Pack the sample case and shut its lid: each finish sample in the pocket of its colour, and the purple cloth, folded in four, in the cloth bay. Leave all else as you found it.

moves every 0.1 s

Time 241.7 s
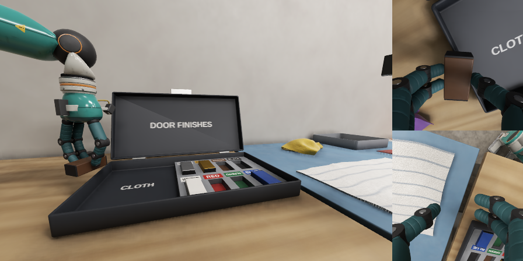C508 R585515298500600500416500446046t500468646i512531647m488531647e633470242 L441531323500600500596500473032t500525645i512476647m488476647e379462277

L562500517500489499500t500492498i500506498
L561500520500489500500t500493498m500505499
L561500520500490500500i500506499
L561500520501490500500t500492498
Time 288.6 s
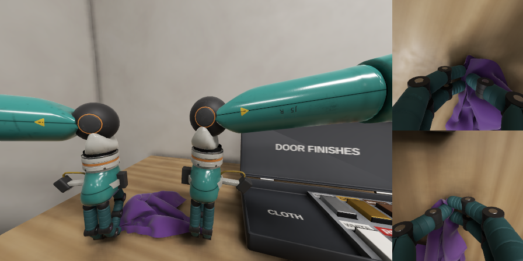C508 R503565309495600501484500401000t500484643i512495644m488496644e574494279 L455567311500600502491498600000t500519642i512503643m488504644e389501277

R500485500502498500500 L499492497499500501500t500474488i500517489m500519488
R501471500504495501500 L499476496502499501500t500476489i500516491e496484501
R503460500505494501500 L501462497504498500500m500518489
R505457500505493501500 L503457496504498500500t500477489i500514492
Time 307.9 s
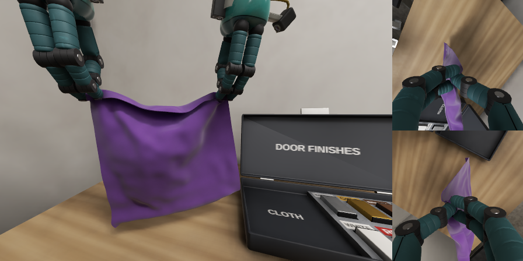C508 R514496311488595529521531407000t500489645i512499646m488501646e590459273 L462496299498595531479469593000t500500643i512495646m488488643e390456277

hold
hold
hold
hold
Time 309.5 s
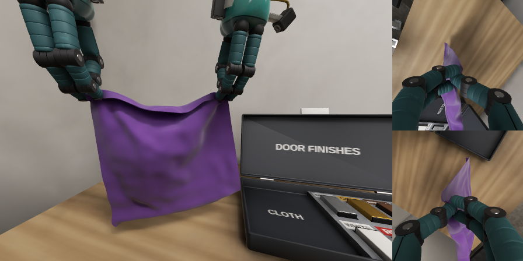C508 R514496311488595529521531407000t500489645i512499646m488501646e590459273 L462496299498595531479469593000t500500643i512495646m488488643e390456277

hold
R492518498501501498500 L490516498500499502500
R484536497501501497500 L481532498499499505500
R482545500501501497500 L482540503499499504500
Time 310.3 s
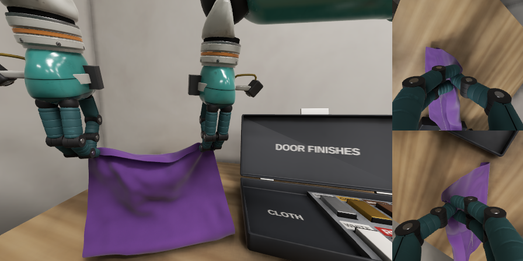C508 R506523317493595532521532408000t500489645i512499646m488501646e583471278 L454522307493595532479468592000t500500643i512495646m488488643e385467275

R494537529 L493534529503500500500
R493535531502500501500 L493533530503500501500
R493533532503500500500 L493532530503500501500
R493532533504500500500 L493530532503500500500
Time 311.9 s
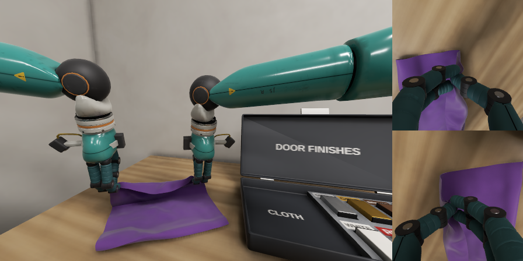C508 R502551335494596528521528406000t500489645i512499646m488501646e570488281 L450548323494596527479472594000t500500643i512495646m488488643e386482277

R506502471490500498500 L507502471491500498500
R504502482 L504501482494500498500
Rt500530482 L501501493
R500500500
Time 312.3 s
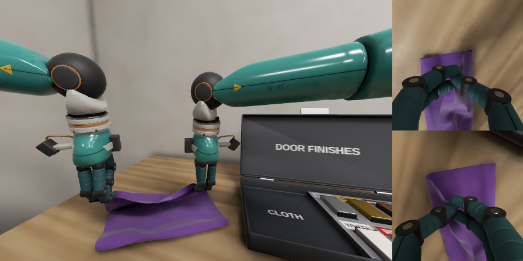C508 R504552329495598521522522405000t500489645i512498646m488501646e572488280 L452548317496598521478479595000t500500643i512495646m488488643e385482277

R500500500499500500500
hold
hold
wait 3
R507506495494500498500 L505509494494499499500e505502504
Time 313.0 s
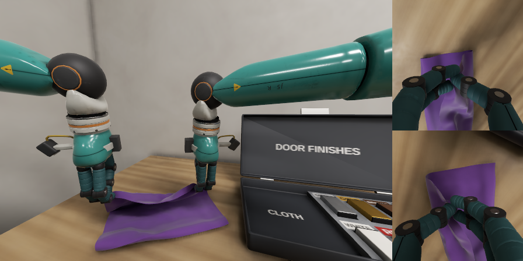C508 R504551329495598520522521405000t500489645i512498646m488501646e572488280 L452548317496598521479479595000t500500643i512495646m488488643e385482277

R514513489488499497500 L511518488488499498500
R516516487485499497500 L513522485485499497500
R516516488485499497500 L513522485485499496500
R514516489485499496500 L512522486486499496500
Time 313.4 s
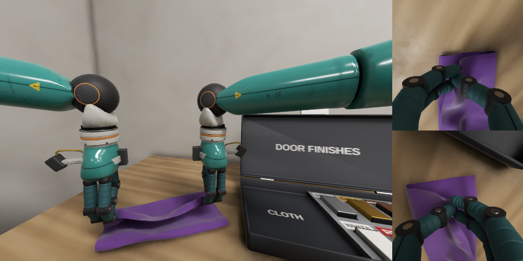C508 R510558323499600501523501403000t500489645i512498646m488501646e571491280 L457557310500600501477499597000t500500643i512495646m488488643e389487280

R511518491486499497500 L510522489487499497500
R506519496489499497500 L505523495489499497500
R503519500492500498500t500529482i500479487m500476486 L502521500492500498500t500476484m500511496
R501512500t500517490i500492494m500490493 L500513500496500499500t500489492i500512493m500503499
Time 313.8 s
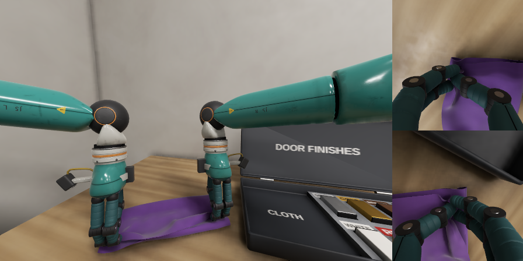C508 R514566321504599484524483404000t500489645i512498646m488501646e566496280 L460566307504599484476516596000t500500643i512495646m488488643e393493282

R501504498t500493499i500518501m500516500 L500505498t500516501i500488500m500487503
R501501496t500475500i500536501m500533500 L500503496t500530503i500472501m500477504
R501500497t500471501i500536501m500532501 L501502496t500538503i500472501m500476503
R501498498501500500500t500474501i500526500m500525500 L500500497t500539503i500476500m500485501
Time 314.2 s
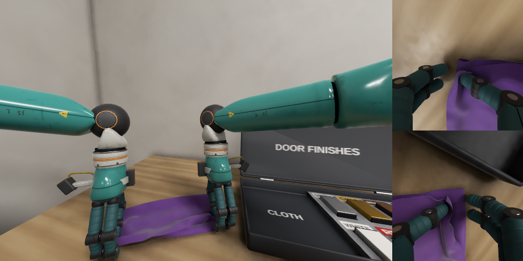C508 R514566320504599483524483404036t500473644i512526647m488526647e566496280 L460567306504599484476517596029t500517643i512474647m488469647e393494282

R501498497502500500500t500481501i500511500m500511500 L499500497501500501500t500535501i500489500
R501493497504500501500t500487500 L499495497504500502500t500530500i500495500m500498500
R501486498506500502500t500491500 L499489498506500502500t500523500
R501477499508500502500t500500501 L500480498507500502500t500512500
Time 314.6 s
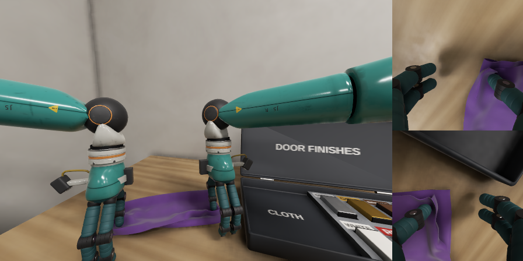C508 R514563318502599489524489404066t500454645i512537647m488537647e572494279 L460564304502599489476511596073t500553644i512463647m488463647e392492281

R499475498508502501500t500506501 L501475500508502502500t500491502
R491482498506512501500t500508501 L505482508505512500500t500484502
R483491499504524500500t500506500 L509490517501523499500t500484501
R479496499502529500500 L511495521498529499500
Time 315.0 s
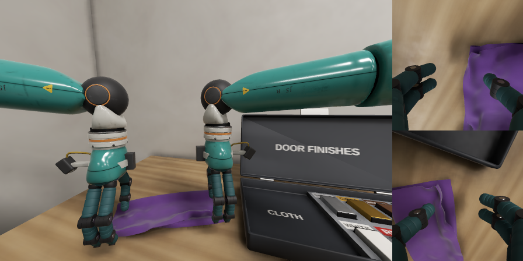C508 R511555318500600499507499400059t500461646i512537647m488537647e574490280 L462556308501600496493504600062t500542646i512463647m488463647e393488283

R479497498502530500500 L512496522499531498500
R479497498503530501500 L512497521499530498500e516498511
R479498498503530501500 L511498521499530498500e517497511
R479499498502530501500 L511499522499530498500
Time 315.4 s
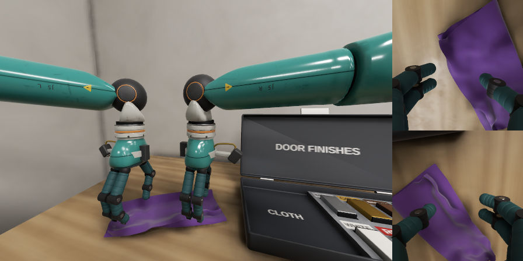C508 R502554317499600502463502407058t500462646i512537647m488537647e568490281 L467555317501600493537506593058t500538645i512463647m488463647e400487288

R479499498502530502500 L511500522500530498500
R479501498503530502500 L511501521500530497500
R479502498503530502500 L511501521499530497500
R479502498502530503500 L511501521499530497500
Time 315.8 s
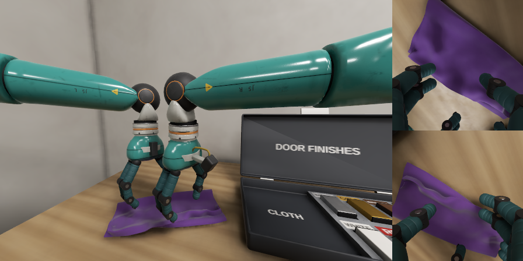C508 R493554316499600507426504432058t500462646i512537647m488537647e561491281 L472555327502600491574505567058t500538645i512463647m488463647e408488291

R480503498502530503500 L512503521500530497500
R480504498502530503500 L511504521500530497500
R480504498502528503500 L510504520500528497500
R488502499501518503500 L506502512500518498500
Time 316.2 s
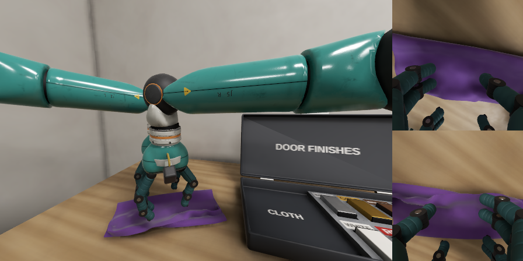C508 R484555316498599510404501470058t500462646i512537647m488537647e554493281 L477556335502599489596501530058t500538645i512463647m488463647e418490295

R496501499
L501500501
hold
L500500500
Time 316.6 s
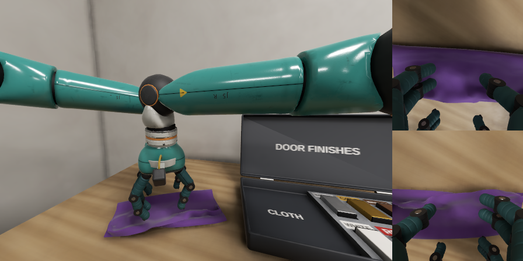C508 R483556315497599511403499476058t500462646i512537647m488537647e554494281 L477556337502599489597500524058t500538645i512463647m488463647e420490295

R500503501500501500500 L499502501
R498515506500504500500 L499515507500503501500
R495527511500506501500 L500528511500506502500
R496529509 L500529509500505501500
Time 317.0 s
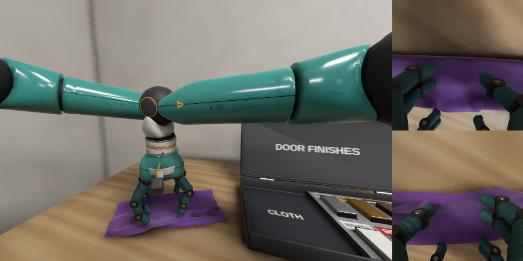C508 R482562318497599510402499481058t500462646i512537647m488537647e551497280 L477562339501599488598502520058t500538645i512463647m488463647e423493295

R499522504 L499522505
R500512501 L499512501
L500507499
hold
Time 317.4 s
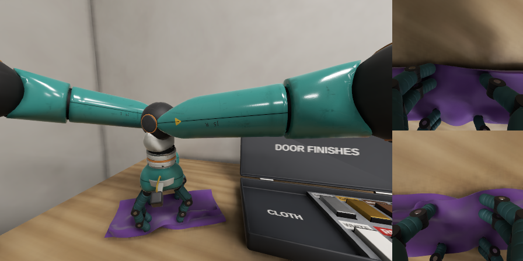C508 R481567319496599511402498481058t500462645i512537646m488537647e550500280 L477567341500599489598502518058t500538645i512463646m488463647e425495296

Rt500505500i500495500m500495500 Lt500495500i500505501m500505500
Li500505501
Rm500495499 L499507499499500500500m500505500
Rt500505500i500495500m500495499 Lt500495500i500500501m500505500
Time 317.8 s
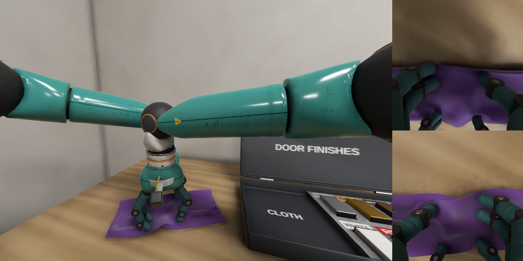C508 R481567319496599511402499481053t500463645i512535646m488532647e550500280 L477567341500599489598502518054t500537645i512462646m488467647e425495296

Rt500505500m500495500 Lm500505500
L499507499m500505500
R500505500t500505500i500496500m500496500 Lt500495500m500505500
Ri500496501m500495500 Lm500505500
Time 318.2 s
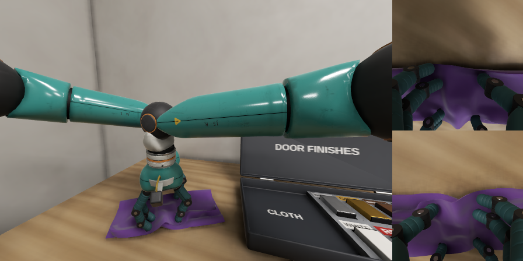C508 R481567319497599511402499481048t500466645i512533646m488528647e550500280 L477567341500599489598502518051t500535645i512461646m488473647e425495296

Rt500505500m500495500 Lt500495500i500500501m500505500
Rt500500501i500496501m500495500 Lt500501500m500505500
Rt500499500i500495500m500495500 Lt500501500m500505500
Rm500495500 Lm500505500
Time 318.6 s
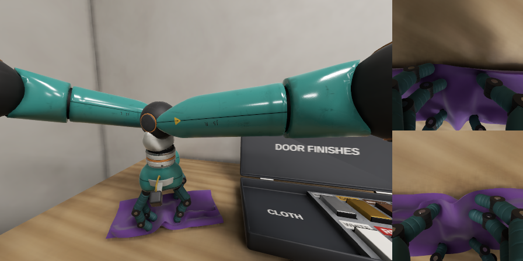C508 R481566319496599511402498481042t500467646i512530646m488522646e550500280 L477567341500599489598502518048t500535645i512461646m488478647e425495296

Ri500495500m500495500 Lm500505500
Rm500495500 Lm500506500
Rm500495500 Lm500506500
Ri500496500m500495500 Lm500506499
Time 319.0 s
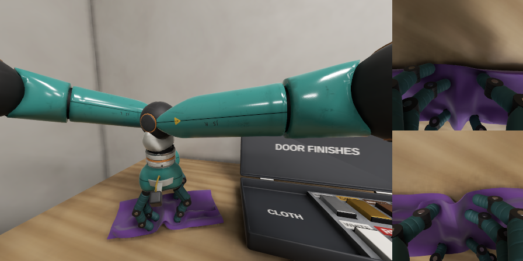C508 R481566319496599511402498481038t500466645i512527646m488516647e550500280 L477567341500599489598502518045t500535645i512462646m488483647e425495296

Rm500495500 Lm500506499
Ri500496501m500495500 Lm500506499
Rm500495500 Lm500505500
Ri500496501m500494500 Lm500504500
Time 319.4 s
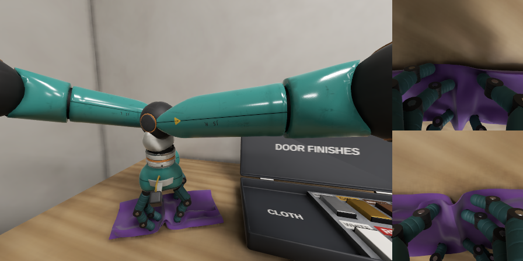C508 R481566319496599511402498481034t500466645i512525646m488511647e550500280 L477567341500599489598502518042t500535645i512462646m488489646e425495296

Ri500496500m500494499 Lm500505500
Ri500496500m500494499 Lm500505500
Ri500496500m500494499 Lm500505500
Ri500496501m500495500 Lm500506499
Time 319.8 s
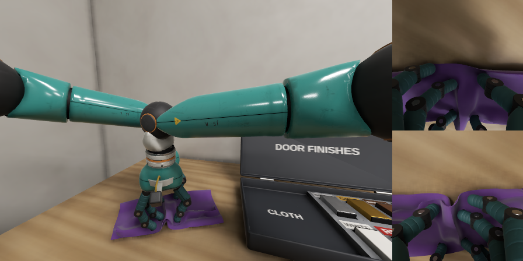C508 R481566319496599511402498481030t500466645i512521646m488506647e550500280 L477567341500599489598502518040t500535645i512463646m488493647e425495296

Rm500495500 Lm500506499
Ri500496501m500495500 Li500500501m500502499
Ri500496500 Lt500487497i500509499m500510495
Ri500496500 Lt500475493i500519497m500518490
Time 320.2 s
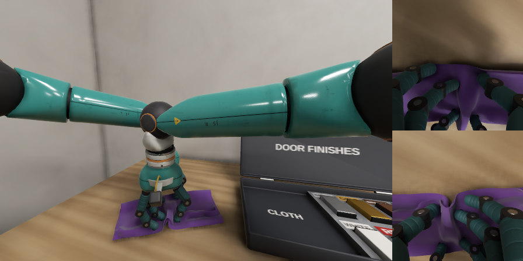C508 R481566319496599511402498481026t500466645i512516646m488502647e550500280 L477567341500599489598502518036t500534645i512465646m488496646e425495296

Ri500496500 Lt500467488i500525494m500524486
Lt500474490i500522495m500521489
Ri500497501 Lt500481492i500516496m500516492
R502505500i500497501 Lt500481492i500509498
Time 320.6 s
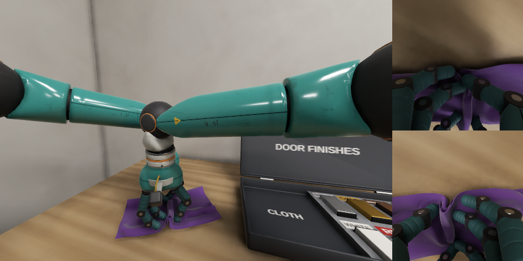C508 R481566319496599511402499481022t500467645i512512646m488500647e550500280 L477568340500599489598502518000t500514641i512490640m488505643e425496296

Ri500497501 Lt500481491i500506499m500517490
Ri500496501 Li500505499
Ri500496501 Lt500481491i500506498
Ri500496501
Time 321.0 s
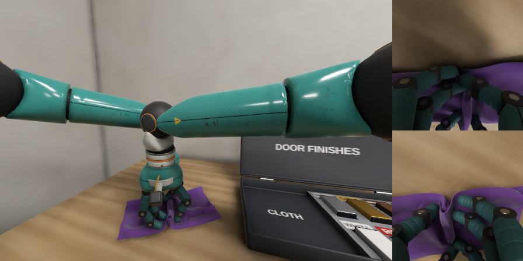C508 R481566319496599511402498481020t500466645i512508646m488500647e550500280 L477567340501599489598501518000t500512641i512492641m488505643e425496296

Ri500496501 Li500506498
Ri500496501 Li500507498
Ri500496501 Lt500481490
Rt500506500i500497499m500496498 Li500507497m500518489
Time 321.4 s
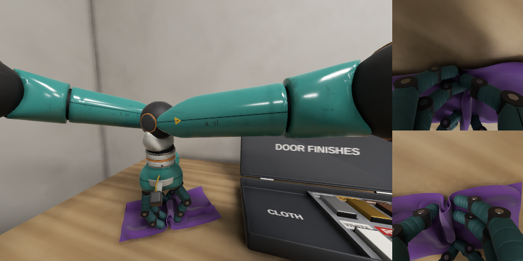C508 R481566319496599511402498481018t500466645i512503646m488500647e550500280 L477567340501599489598501518000t500512641i512492642m488504643e425496296

Rt500518496i500490494m500487493
Rt500530490i500482489m500480488
Rt500530488i500481489m500481488
Ri500484491m500484489
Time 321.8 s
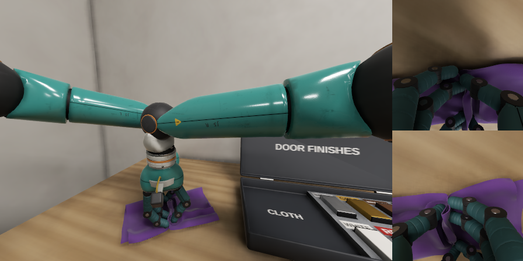C508 R481567319497599511402499481000t500477643i512495642m488493643e550500280 L477567340501599489598501518000t500512641i512492641m488504644e425496296

R500493499i500484491 L499494499
R501474498t500525489 L500476498500500500500
R503457496500499499500 L501460495501498499500t500483491
R507453491500496498500 L503455490501496498500t500490495i500505498m500510493
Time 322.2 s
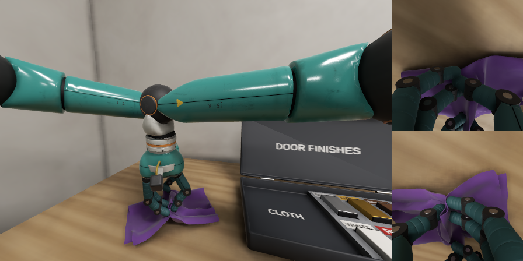C508 R482556318497599512402499481000t500477643i512494642m488494644e552494281 L478557339501599489598501519000t500501637i512496640m488512640e422490295

R511457486500492498500 L504458484500492498500m500510494
R515460483501487497500 L506461480500487497500
R519464479501483497500 L509464476501483496500t500490495
R523468476500481496500 L512468471501481496500i500505498
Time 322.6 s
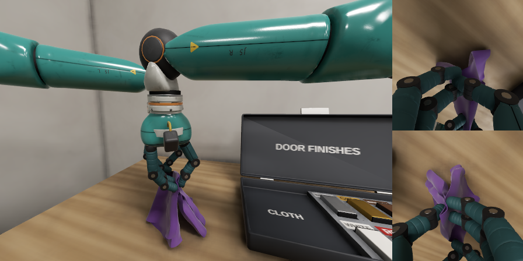C508 R488539311499599513407504464000t500477643i512494642m488494643e561485282 L480540331507599492593496536000t500501638i512497640m488512640e414483294

R529474475500481497500 L517473468500481497500
R533481474500481498500 L522480466499481498500t500490494
R538488475499482498500 L527487466500481499500
R540494476499482499500 L530494466500482500500t500490494i500505498
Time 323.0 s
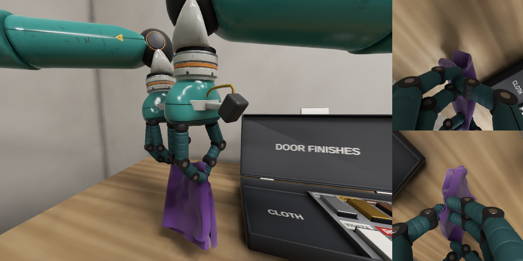C508 R502530300499599514421507440000t500477643i512493642m488494643e576480280 L489531317512599496579493560000t500501638i512497640m488511641e412478293

R541498476499482499500 L532499466499483500500
R541501476500483499500 L533501466499483499500
R541501477500483500500 L533501467500483499500
R542501477500483500500 L533501467500482499500t500490494
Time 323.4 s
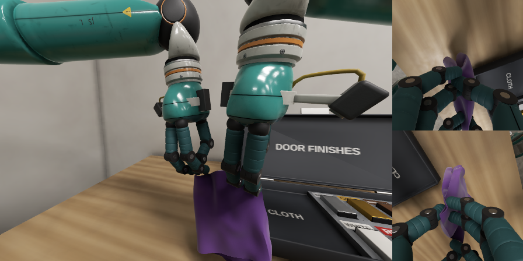C508 R520529290495599514439508421000t500477643i512493642m488493643e596480272 L503530303513599500562492578000t500500638i512498640m488511641e421478296

R543502479500483499500 L535502469500482499500
R543504481500483499500t500525489e543496466 L536503472500482499500
R544506485499484500500i500486491 L538505476500484499500t500490494
R546507489499487500500 L541507481500487500500i500505498
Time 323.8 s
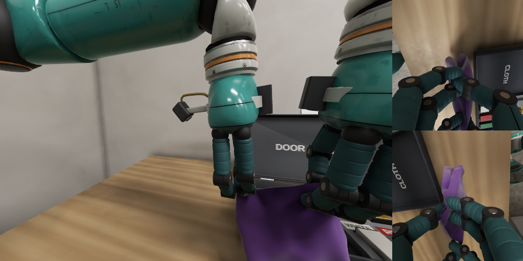C508 R538530282492599513461509408000t500477643i512493642m488494643e616479257 L519531291514599504540491591000t500500638i512498640m488511641e437478298

R546509493499490500500 L543510485499490500500
R547510497500491500500 L544510489500491499500
R536509499500493499500 L534509493500493499500
R517504500 L516505497500496500500
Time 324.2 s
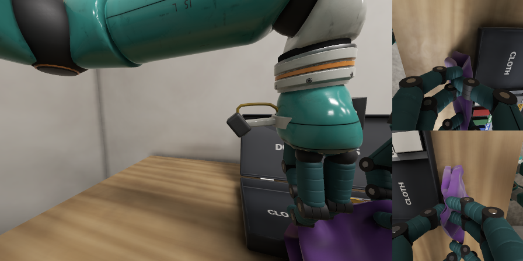C508 R557534280491599511473509404000t500477643i512493642m488493643e629478240 L536535286513599505527491596000t500500638i512498640m488511641e454480297

R503501500
hold
hold
hold
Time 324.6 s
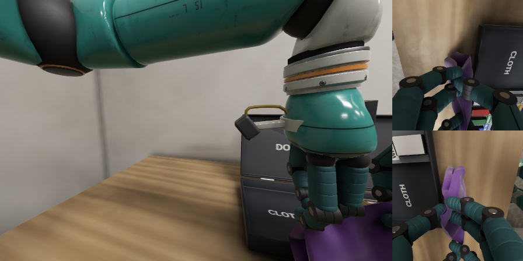C508 R558534280492599511474509404000t500477643i512493642m488493643e629478239 L537535286513599506526491596000t500500638i512498640m488511641e456480297

hold
L500500500
hold
hold
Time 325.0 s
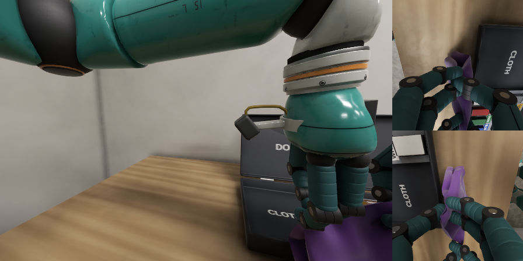C508 R558534280492599511474509404000t500477643i512493642m488493643e629478239 L537535286513599506526491596000t500500638i512498640m488511641e456480297

hold
hold
hold
hold
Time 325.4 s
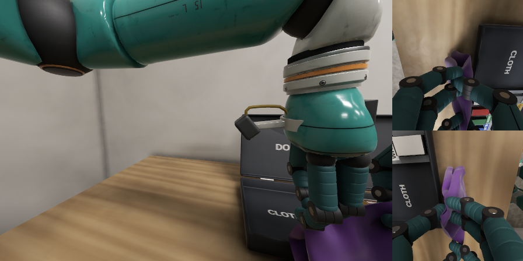C508 R558534280492599511474509404000t500477643i512493642m488493643e629478239 L537535286513599506526491596000t500500638i512498640m488511641e456480297

R501507515501500500500 L501501517501501499500
R502514529502500500500 L502503533502501499500
R504516536502501500500 L504507540503501500500t500490494
R506514536503502499500 L507509539503502500500
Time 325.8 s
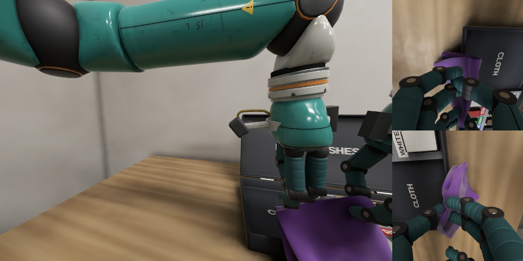C508 R559539290492599513473510404000t500477643i512493642m488493643e627482243 L538537297514599508527489596000t500500638i512498640m488511641e455480297

R508513534503502499500e493506511 L509511536502502499500t500511508i500492506m500489506
R509514533503502499500 L509514535502502499500t500509508i500493506m500485506
R510515533502503499500 L509516535503502499500t500507507i500496505
R510516534502503500500 L509518535503503499500t500504504i500500502
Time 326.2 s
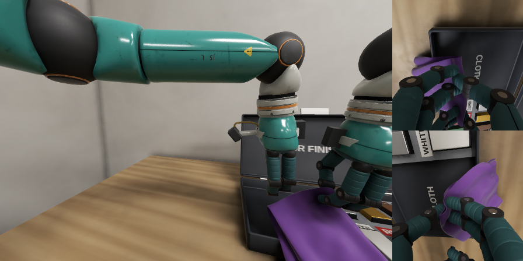C508 R562545305494598516470514406000t500477643i512493642m488493643e624485248 L542542312515598510530486594000t500501642i512493646m488506643e459483296

R509517532502503500500 L509519534502503499500i500501500m500492502
R506512522502502499500 L506513523t500505502i500502499m500493502
R502505508 L502505509t500506502
R500500501 L500500501501500500500m500493503
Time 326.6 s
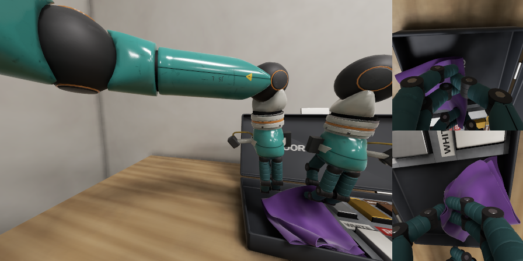C508 R565550314495598518468515407000t500477643i512493642m488493643e621488251 L544548322516598511532484593000t500499641i512493646m488504643e463486294

R500500499501500500500 Lt500507502
Lm500492503
hold
Lt500507503m500491504
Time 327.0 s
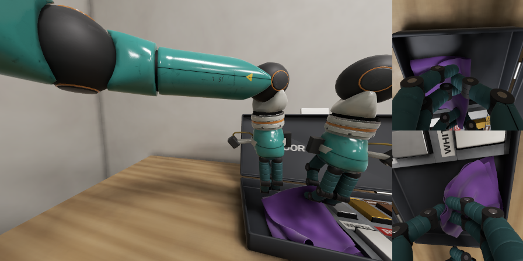C508 R565550314495598519468516407000t500477643i512493642m488493643e621488250 L544548322516598511533484593000t500500640i512493646m488505643e463486294

R500502503 L499498501t500508503i500501500m500490504
R500507512 L498495504501500499500t500515503i500495500m500483505
R501512520501500500500 L497492507502500499500t500523504i500488501m500474506
R501514522 L497491508503500499500t500526504i500485500m500475505
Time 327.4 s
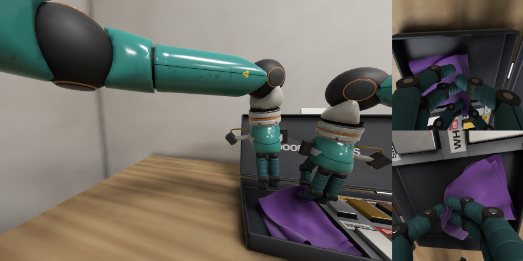C508 R565553320494598520468517407000t500477643i512493642m488493643e619490253 L543545324517598513532482593006t500513642i512486646m488492646e462485295

R502514522 L497491508503500499500t500522504i500489500m500476505
R502514522 L497491508503500499500t500509501i500494500m500487501
R502512519t500524490i500488493m500486491 L497491508502500499500t500502500m500493500
R502507511502500499500t500517495i500501499m500500497 L497491507502500499500t500499501m500497500
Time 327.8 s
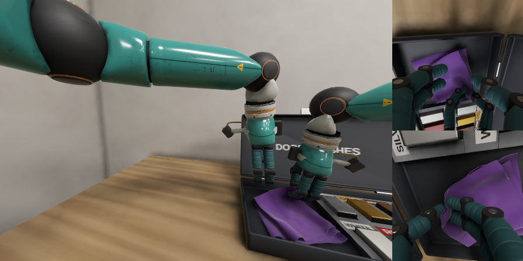C508 R566559328495598520468517407000t500477643i512493642m488494643e614494257 L542542328518597517532478592032t500526644i512479646m488476648e460483296

R501502505503500499500t500505500i500520503m500519502 L497493506502500499500m500500499
R501500504504500499500t500499502i500523504m500522503 L499496503m500501499
R502500505504500498500t500495502i500527503m500526503 Lt500499500
R502501507504500498500t500495502i500516502m500516502 Lt500499500m500501500
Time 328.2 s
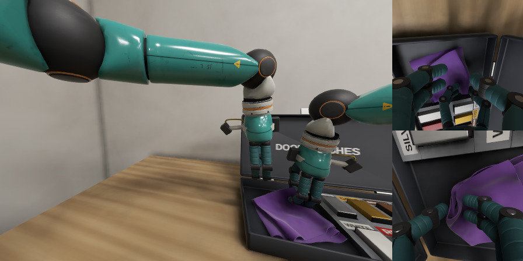C508 R567559331497597525468523408023t500478645i512518646m488519646e614495257 L542540329519596519532476592030t500525645i512478646m488477647e459482296

R502501508505500498500i500508501m500507501
R502502508505500499500i500501500m500501500
R502499506504500499500 Lt500499501m500501500
R502494504503500499500
